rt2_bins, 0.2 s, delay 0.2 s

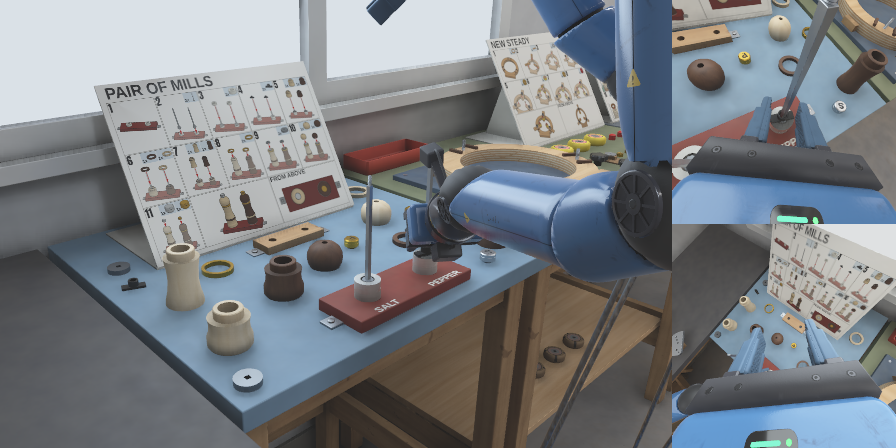R 529 -11 365, 49 51 -71, 72 -69 0, 57. L 392 21 55, 66 -48 -58, -59 -81 0, 35. Base. Camera -141 687 422, 68 -63 -38, -67 -74 0

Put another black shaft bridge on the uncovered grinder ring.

0 128 128 128 128 128 128 101 123 132 133 128 128 128 160 128 128 128
